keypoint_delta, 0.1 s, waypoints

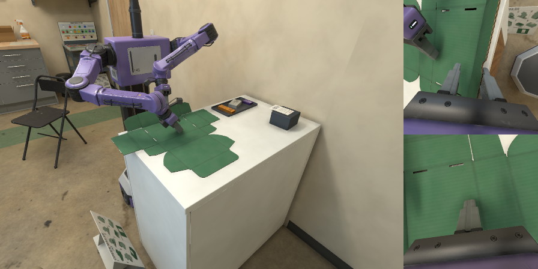R -90 521 889, 45 82 34, 63 -2 -78, 0. L -184 471 1015, 11 86 -49, -57 46 68, 41. Base. Camera 1442, 2 52 85, 100 -4 0

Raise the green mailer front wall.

R499508502495501502501501495 L571499448431493522432524520 B500500500
